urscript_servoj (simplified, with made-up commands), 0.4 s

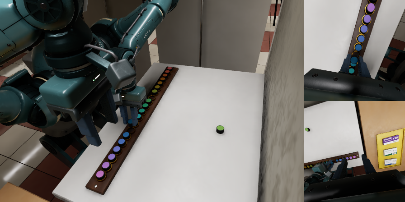R joints 154 48 -125 87 -51 109 -148, 400 -311 280, 0 0 -100, 0 -100 0, 44. L joints 123 1 -101 106 118 -65 11, 295 -103 63, 1 -14 -99, -100 -5 0, 22. Torso joints 248. Base. Camera 607 -492 532, -38 67 -63, 91 40 -12
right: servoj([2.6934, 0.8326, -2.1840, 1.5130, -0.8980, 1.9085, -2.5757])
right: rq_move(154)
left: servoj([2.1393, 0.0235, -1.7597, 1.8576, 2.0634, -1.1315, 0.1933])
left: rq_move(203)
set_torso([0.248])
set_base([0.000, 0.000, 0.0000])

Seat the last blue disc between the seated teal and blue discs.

left: servoj([2.1238, 0.0009, -1.7673, 1.8648, 2.0462, -1.1114, 0.1674])
left: rq_move(219)
